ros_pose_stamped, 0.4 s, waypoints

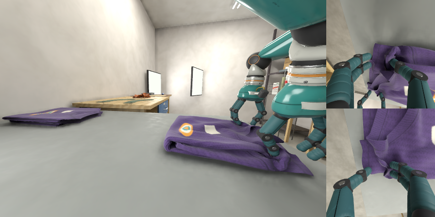R 401 -548 36, 4 6 -100, 62 78 7, 40, tips 0 -29 146, 12 28 147, -12 28 147. L 238 -385 41, 9 -29 -95, 64 75 -17, 41, tips 0 30 146, 12 -29 147, -12 -29 147. Base. Head -28 10. Camera 178 -44 167, 87 -46 -17, -47 -88 0
right_pose: {position: {x: 0.4010, y: -0.5483, z: 0.0360}, orientation: {x: 0.328, y: 0.944, z: 0.033, w: 0.009}}
right_gripper: {position: 0.0405}
right_thumb: {thumb_x: 0.0000, thumb_y: -0.0294, thumb_z: 0.1455}
right_index: {index_x: 0.0115, index_y: 0.0281, index_z: 0.1468}
right_middle: {middle_x: -0.0115, middle_y: 0.0284, middle_z: 0.1468}
left_pose: {position: {x: 0.2376, y: -0.3847, z: 0.0407}, orientation: {x: 0.334, y: 0.930, z: -0.122, w: 0.093}}
left_gripper: {position: 0.0412}
left_thumb: {thumb_x: 0.0000, thumb_y: 0.0298, thumb_z: 0.1456}
left_index: {index_x: 0.0115, index_y: -0.0286, index_z: 0.1467}
left_middle: {middle_x: -0.0115, middle_y: -0.0286, middle_z: 0.1467}
base: {forward: 0.0000, left: 0.0000, turn_left: 0.000}
head: {pan: -0.489, tilt: 0.176}

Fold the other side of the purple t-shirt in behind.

right_pose: {position: {x: 0.4000, y: -0.5482, z: 0.0357}, orientation: {x: 0.328, y: 0.944, z: 0.033, w: 0.009}}
right_gripper: {position: 0.0438}
right_thumb: {thumb_x: 0.0000, thumb_y: -0.0308, thumb_z: 0.1454}
right_index: {index_x: 0.0115, index_y: 0.0295, index_z: 0.1468}
right_middle: {middle_x: -0.0115, middle_y: 0.0301, middle_z: 0.1467}
left_pose: {position: {x: 0.2365, y: -0.3858, z: 0.0407}, orientation: {x: 0.333, y: 0.930, z: -0.125, w: 0.094}}
left_gripper: {position: 0.0433}
left_thumb: {thumb_x: 0.0000, thumb_y: 0.0304, thumb_z: 0.1456}
left_index: {index_x: 0.0115, index_y: -0.0292, index_z: 0.1466}
left_middle: {middle_x: -0.0115, middle_y: -0.0297, middle_z: 0.1466}
base: {forward: 0.0000, left: 0.0001, turn_left: 0.000}
head: {pan: -0.487, tilt: 0.176}
